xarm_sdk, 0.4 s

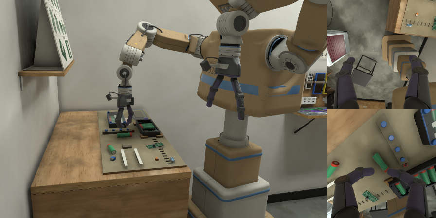R 448 -181 54, 0 0 -100, -71 -70 0, 27, tips 0 -24 130, 0 20 131. L 279 254 233, 0 0 -100, 0 -100 0, 126, tips 0 75 146, 0 -74 147. Base. Camera 757 848 413, -42 -88 -25, -91 42 4
right.set_servo_cartesian([448.0, -181.2, 53.6, 179.9, 0.0, -45.4])
right.set_gripper_position(183)
right.move_thumb(0.0, -23.7, 130.1)
right.move_index(0.0, 20.1, 130.8)
left.set_servo_cartesian([279.1, 254.5, 232.5, -179.9, 0.2, 0.0])
left.set_gripper_position(850)
left.move_thumb(0.0, 74.6, 146.0)
left.move_index(0.0, -74.1, 146.5)
base.move(0.0, 0.0, 0.0)

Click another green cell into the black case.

right.set_servo_cartesian([448.2, -181.2, 44.4, 180.1, 0.2, -16.1])
right.set_gripper_position(151)
right.move_thumb(0.0, -21.2, 129.0)
right.move_index(0.0, 15.5, 128.7)
left.set_servo_cartesian([279.4, 254.4, 232.6, -179.9, 0.2, 0.0])
